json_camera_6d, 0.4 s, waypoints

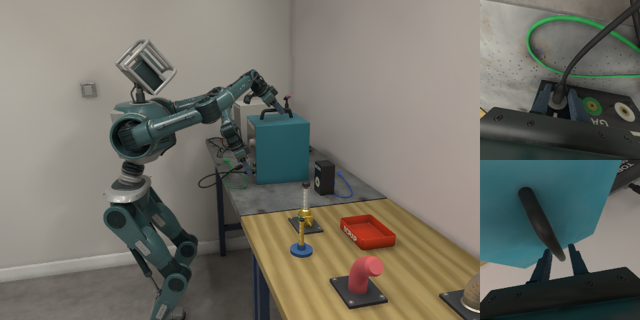R 185 -229 1666, 66 57 49, -13 -55 82, 33. L 38 48 1653, 42 85 33, -12 -31 94, 33. Base. Camera 1487, -3 -95 -30
{"right": {"position": [0.185, -0.229, 1.666], "rotation": [-0.739, 0.609, 0.289, -0.132, -0.551, 0.824], "gripper": 0.033}, "left": {"position": [0.038, 0.048, 1.653], "rotation": [-0.901, 0.432, 0.028, -0.119, -0.310, 0.943], "gripper": 0.033}, "base": [0.000, 0.000, 0.000]}

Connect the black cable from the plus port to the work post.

{"right": {"position": [0.184, -0.229, 1.665], "rotation": [-0.740, 0.608, 0.289, -0.131, -0.551, 0.824], "gripper": 0.033}, "left": {"position": [0.000, 0.000, 1.644], "rotation": [-0.897, 0.440, 0.042, -0.106, -0.307, 0.946], "gripper": 0.033}, "base": [0.000, 0.000, 0.000]}
